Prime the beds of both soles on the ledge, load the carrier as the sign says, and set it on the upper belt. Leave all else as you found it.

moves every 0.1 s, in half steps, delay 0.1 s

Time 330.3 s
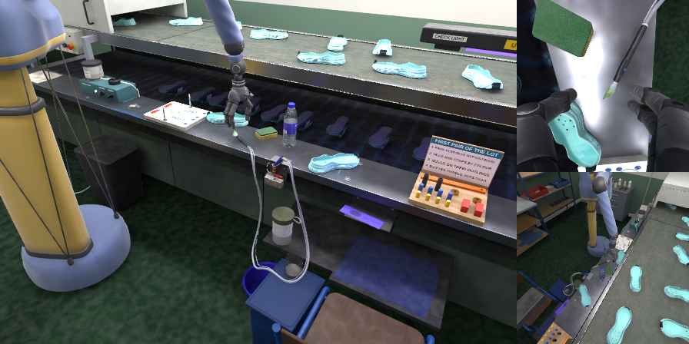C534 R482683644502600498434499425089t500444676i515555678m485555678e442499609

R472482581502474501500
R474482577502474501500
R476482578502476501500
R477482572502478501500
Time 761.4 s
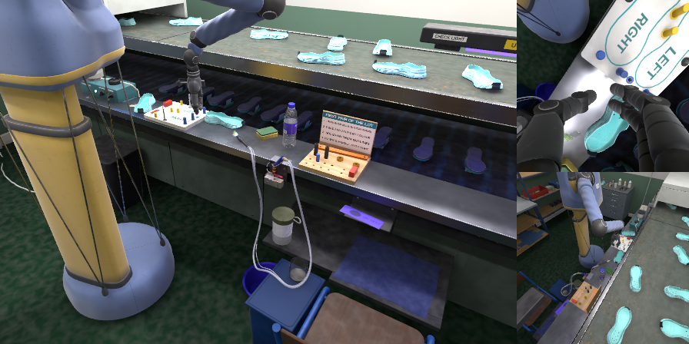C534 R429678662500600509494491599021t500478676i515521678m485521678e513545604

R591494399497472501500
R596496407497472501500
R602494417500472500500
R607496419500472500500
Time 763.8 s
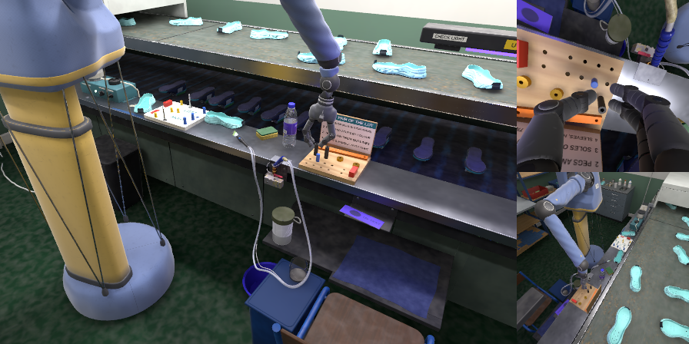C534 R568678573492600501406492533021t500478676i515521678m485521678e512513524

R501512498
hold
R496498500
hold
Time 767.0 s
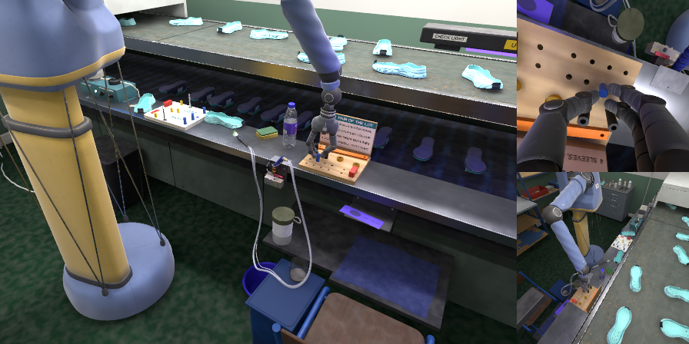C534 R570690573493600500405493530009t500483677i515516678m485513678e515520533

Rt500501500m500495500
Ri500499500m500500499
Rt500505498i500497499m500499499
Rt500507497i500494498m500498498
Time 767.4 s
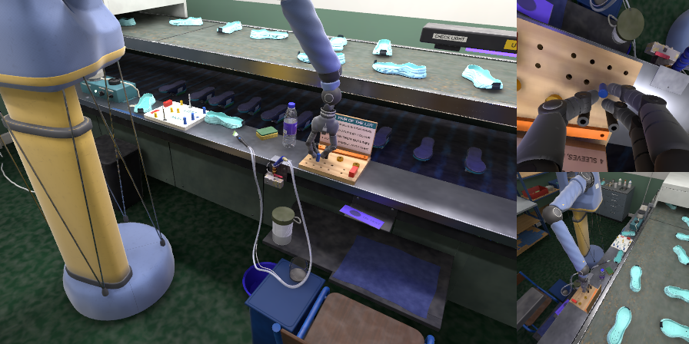C534 R570690573493600500405493530007t500483677i515516678m485508678e515520533

Rt500507497m500497499
R498488499i500493498m500497499
R498476499
R498454499
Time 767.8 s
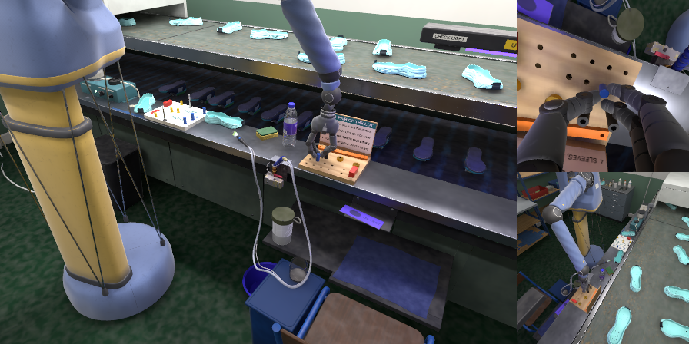C534 R570690573493600500405493530003t500486676i515516678m485506676e515519532

R496426498m500499500
R477410501i500492497e484474450
R444410504e476472435
R407432511e474476438
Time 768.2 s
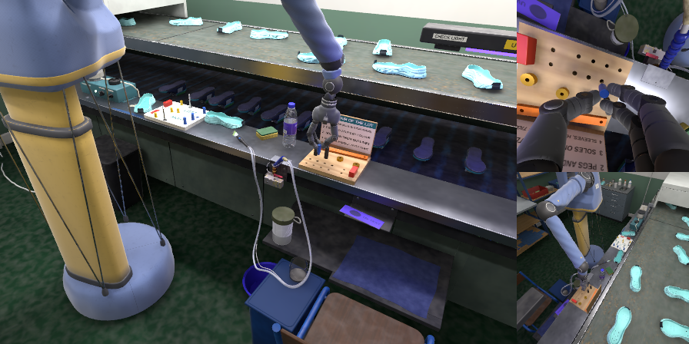C534 R569677573493600500405493531002t500486676i515516678m485505676e512513523

R380464515499502502500
R368488526
R368498538499502502500
R375498550e500506500
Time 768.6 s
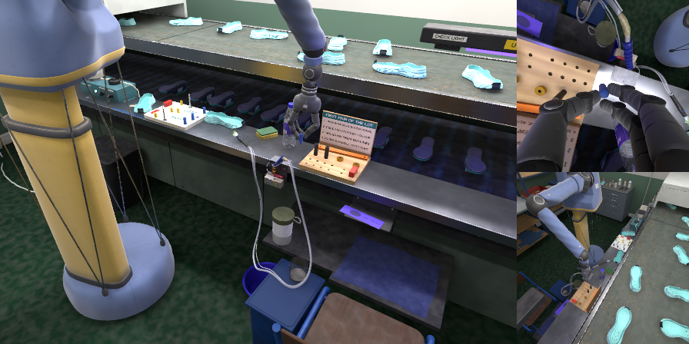C534 R547668576494600500405494531002t500486676i515516678m485505676e506507511

R378498561501502503500
R381498568501502503500
R382498570501502503500
R385500574501502503500
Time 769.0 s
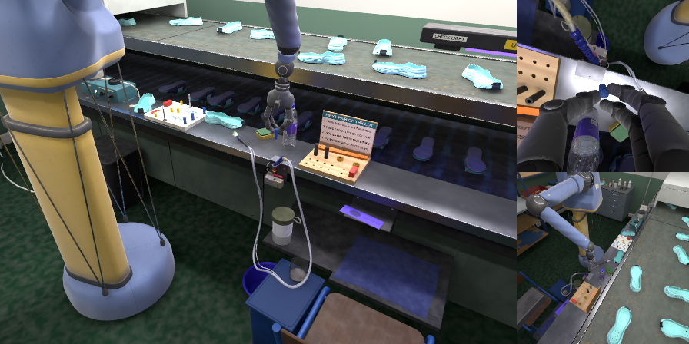C534 R522668589494600500406494533002t500486676i515516678m485505676e507508512

R388500576
R394498582500502500500
R401498590500502500500
R408500598501502503500
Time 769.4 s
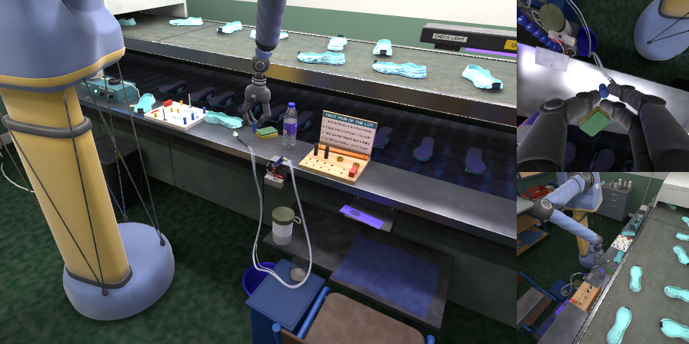C534 R499669606494600500406494534002t500486676i515516678m485505676e512513523

R418500606501502503500
R424498607e524538611
R421498607500502500500
R413498605
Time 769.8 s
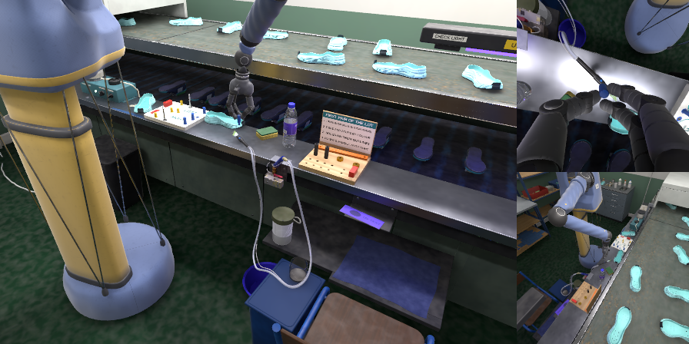C534 R482669627493600500407493535002t500486676i515516678m485505676e517522543

R400500596500502500500
R398498583
R393498581500502500500e496538621
R394500582e490534629
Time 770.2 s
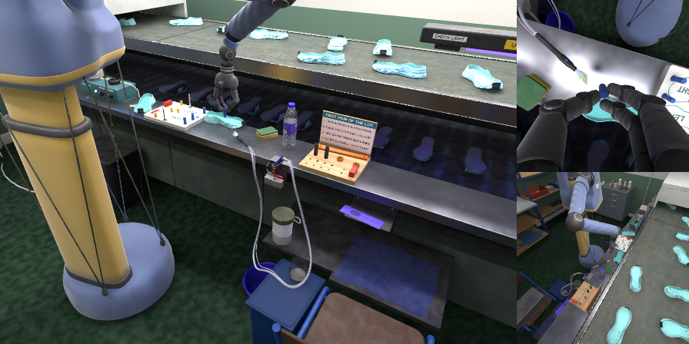C534 R463669649493600501407493537002t500486676i515516678m485505676e519531569

R400500589500502500500e482536629
R407502595e475532630
R414504599500502500500
R422508599
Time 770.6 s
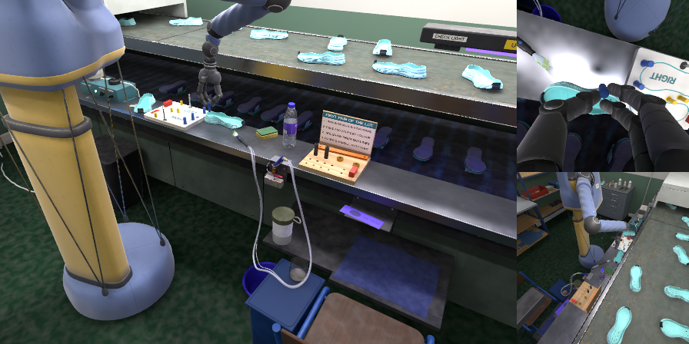C534 R442670668493600500408493538002t500486676i515516678m485505676e515538598

R430518592502502501500
R447534569t500504499i500491497
R470548538
R488550514e484524521
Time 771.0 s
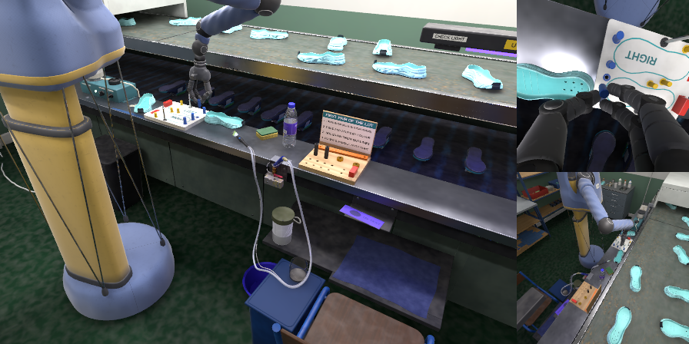C534 R428675687493600500408493539002t500486676i515516678m485505676e507546621

R497536501e492516507
R498518499
hold
hold
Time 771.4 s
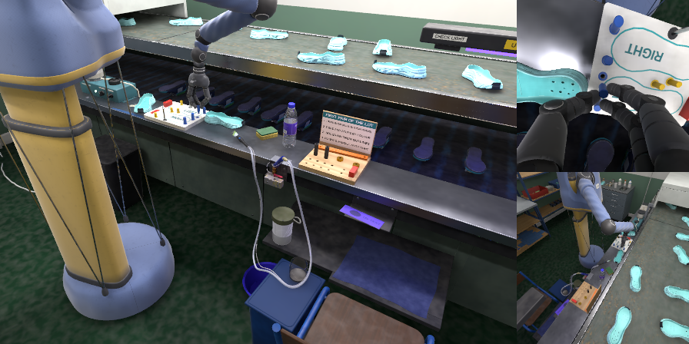C534 R427684689493600501408493539003t500485676i515515678m485505676e505550624

hold
hold
hold
R495502488
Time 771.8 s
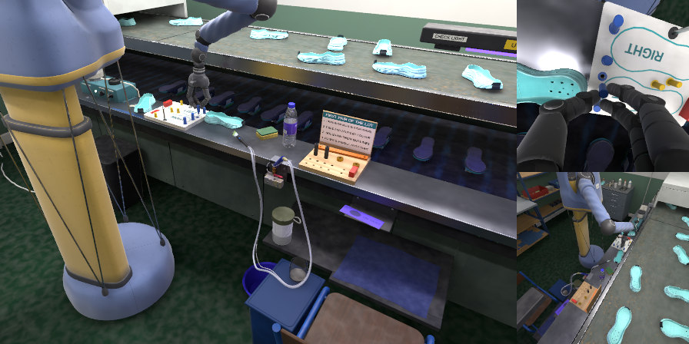C534 R426684689492600501408493539003t500485676i515515678m485505676e505550624

R489506478
R489508478
R493508487
R496506495
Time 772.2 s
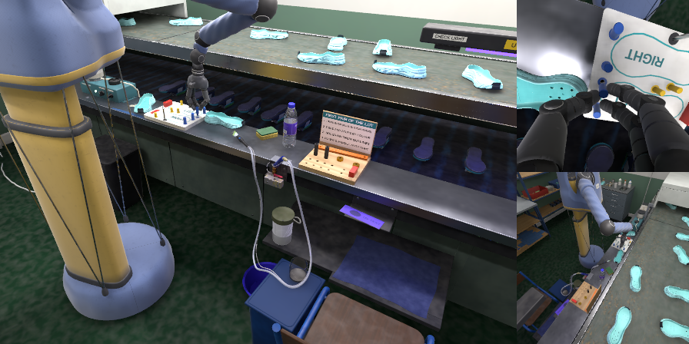C534 R425685686493600501408493539003t500485676i515515678m485505676e505551623

hold
hold
hold
hold
